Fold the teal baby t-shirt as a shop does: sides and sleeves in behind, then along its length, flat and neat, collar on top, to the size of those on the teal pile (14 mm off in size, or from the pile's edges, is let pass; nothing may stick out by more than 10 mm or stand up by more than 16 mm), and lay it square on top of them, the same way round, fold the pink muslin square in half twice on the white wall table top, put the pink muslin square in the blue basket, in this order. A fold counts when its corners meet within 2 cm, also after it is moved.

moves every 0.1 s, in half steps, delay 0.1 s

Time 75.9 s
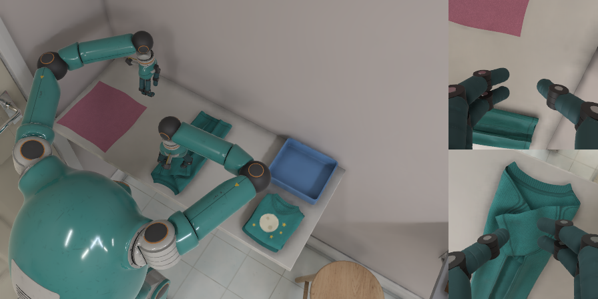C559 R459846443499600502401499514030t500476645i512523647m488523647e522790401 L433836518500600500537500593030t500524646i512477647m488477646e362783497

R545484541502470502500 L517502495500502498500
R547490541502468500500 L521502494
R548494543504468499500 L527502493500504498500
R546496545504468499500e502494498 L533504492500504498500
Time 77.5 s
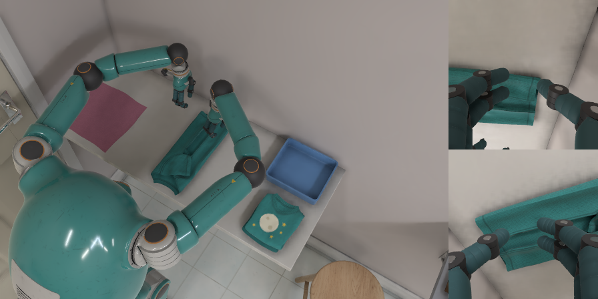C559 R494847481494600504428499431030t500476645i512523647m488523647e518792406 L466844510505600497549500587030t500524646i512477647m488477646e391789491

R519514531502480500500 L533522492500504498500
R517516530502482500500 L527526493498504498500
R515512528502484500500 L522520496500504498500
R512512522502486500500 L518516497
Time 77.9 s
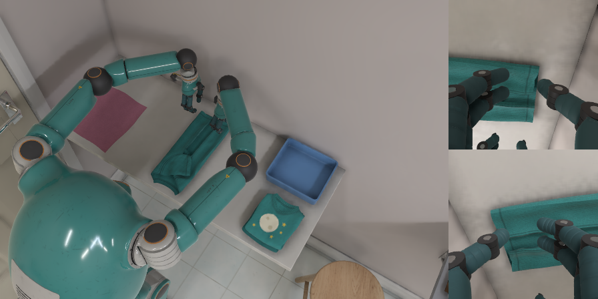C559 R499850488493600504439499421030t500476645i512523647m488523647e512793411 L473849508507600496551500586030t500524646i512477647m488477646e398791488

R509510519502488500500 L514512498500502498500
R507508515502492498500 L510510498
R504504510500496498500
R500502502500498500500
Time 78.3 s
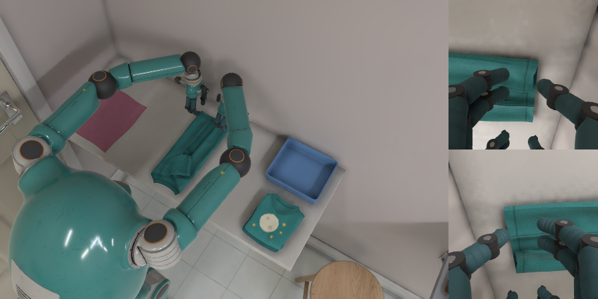C559 R501852492492600505447500415030t500476645i512523647m488523647e508794415 L477852508508600495553500585030t500524646i512477647m488477646e401793486

R500500500
hold
hold
L500500500
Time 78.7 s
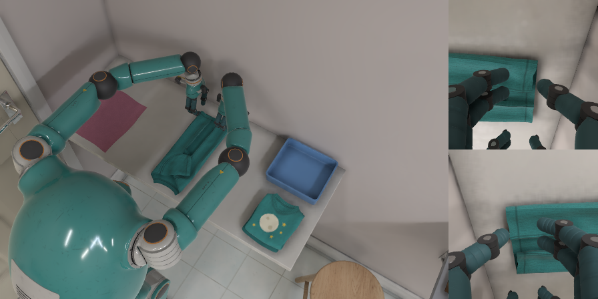C559 R501852493492600504447500415030t500476645i512523647m488523647e507794415 L477852508508600495553500585030t500524646i512477647m488477646e401793486

hold
R500502500 L500502498
R500504500 L502504498
R500510500 L502510500
R500516502498500500500 L504518497498500502500
R500524502 L503524495
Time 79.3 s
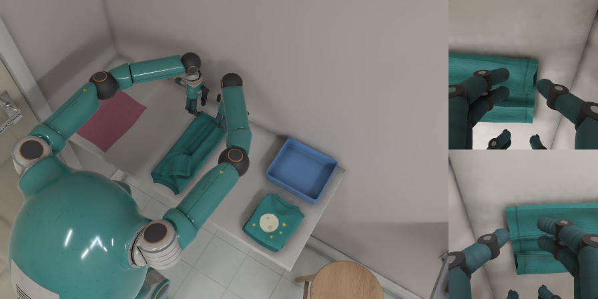C559 R501853493492600505447500415030t500476645i512523647m488523647e507795415 L477853508508600495553500585030t500524646i512477647m488477646e402794486

R498528502498500500500 L505528495498500502500
R500528502496500501500 L506530497498500502500
R500528502 L505530495
R498526502498500500500 L505530495498500500500
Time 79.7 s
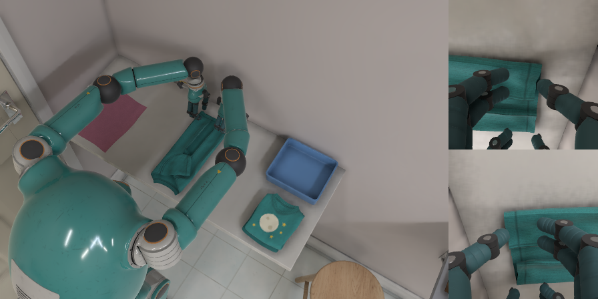C559 R501859493492600502447498415030t500476645i512523647m488523647e504797417 L478859507506600494553502585030t500524646i512477647m488477646e404797484

R500524502498500500500 L504526497498500502500
R500518502498500502500 L504520497498500502500
R500512502 L502514500
R500508500 L502508500
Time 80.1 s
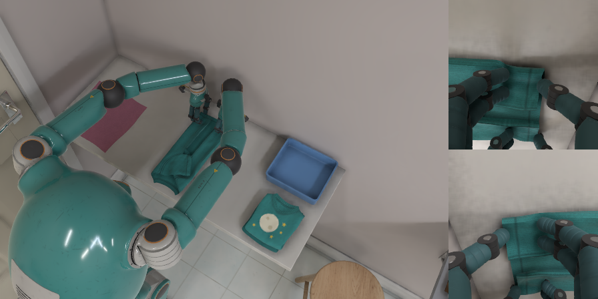C559 R501864494491600501447496415030t500476645i512523647m488523647e501800418 L479865506504600493553504585030t500524645i512477647m488477646e407800482

hold
hold
R498506498t500503500i500497500m500496500 L499506496t500497500i500504500m500504500
R497506496t500504500i500496500m500495500 L497504494t500496500m500505500
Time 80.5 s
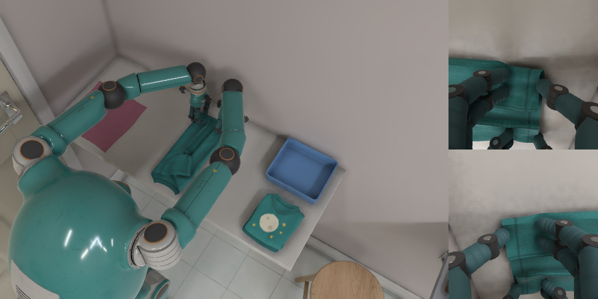C559 R501864494491600501447496415030t500476645i512523646m488523647e501800419 L479865506504600493553504585030t500524645i512477646m488477646e408800481

R497506494m500495500 L497504494t500496500i500504500
R497506494t500504501i500496501m500495500 L497504494t500496500i500504500m500505500
R497506494t500504501m500495500 L497504494t500496500i500504500m500505500
R497506494i500497501 L495504495
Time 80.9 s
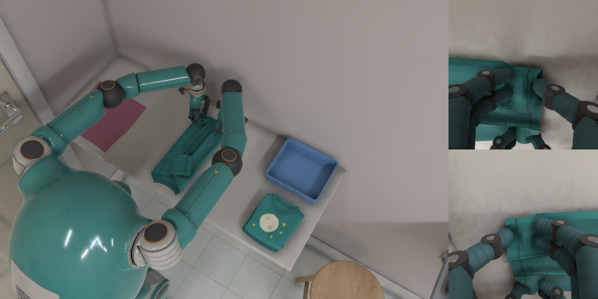C559 R500864493491600501447496415021t500480645i512519646m488518647e503800418 L478865505504600493553504585021t500519645i512482646m488482646e406800482

R497506494t500506498i500496499m500495498 L495504497t500495498i500503499m500504498
R497506494t500518492i500487495m500486494 L497504496t500482493i500512496m500513495
Rt500525487i500481492m500480491 L497502496t500473485i500520491m500521490
Rt500518491i500486495m500485494 Lt500477488m500518492
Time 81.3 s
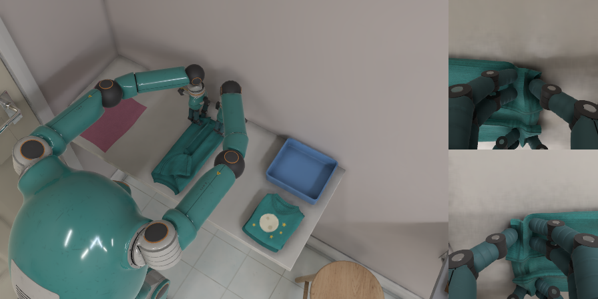C559 R499864491491600501447496415008t500488644i512513645m488512645e504801416 L478865504504600493553504585008t500513643i512487645m488488645e405800483

Rt500511495i500492497m500490497 Lt500485492i500513495m500513495
Rt500507497i500495499m500493498 Lt500491497i500508498m500509498
Rt500508497i500494499 Lm500509497
Rt500518491i500487495m500485494 Lt500481489i500516493m500517492
Rt500525485i500481491m500479490 Lt500477485i500520490m500521489
Rt500526484i500480490 Lt500476485
R500502500m500478489
R500494498i500480490 L500494500
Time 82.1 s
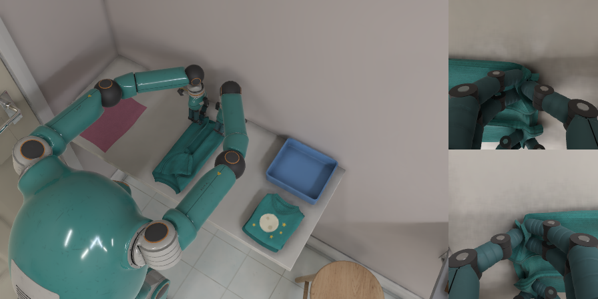C559 R499864491491600501447496415001t500491643i512509644m488509645e505801416 L477865503504600493553504585000t500506642i512492644m488492644e404800484

R499484496502500498500e515484493 L498482498i500520490
R497470492504500497500t500526484 L497468494504500497500e480476515
R494456489504500497500 L494456489506500497500
R489446484506500497500 L489446482506500497500
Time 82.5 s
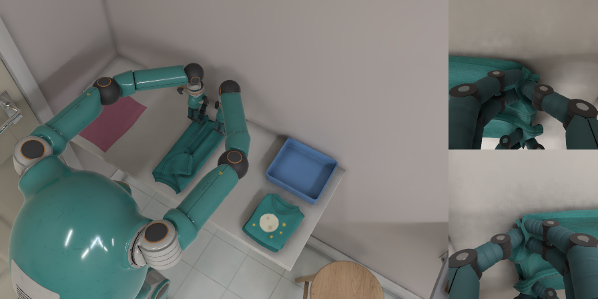C559 R499861491492600502447497415000t500491643i512508644m488509645e508798415 L477862503505600494553503585000t500506642i512492644m488492644e402798485

R486440478506500497500 L486442476505500495500
R483442470506500497500 L481442471505500495500
R480446467506500497500 L480446467506500497500
R478454467506500497500 L480454467506500497500
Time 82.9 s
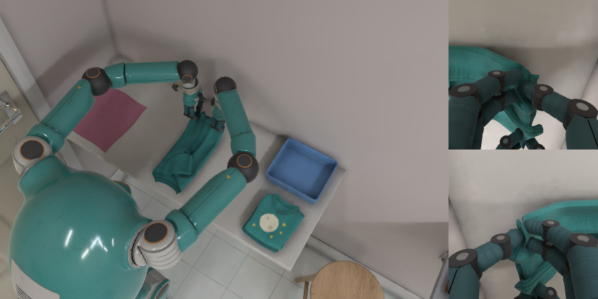C559 R496849486495600506447502415000t500491643i512508644m488509645e515793409 L474850498508600498553497585000t500506642i512492644m488492644e395792490

R481464469504500497500 L481462469504500497500
R484476476504500497500 L484474476502500498500
R489484486 L489484486502500500500
R495492493 L495492493
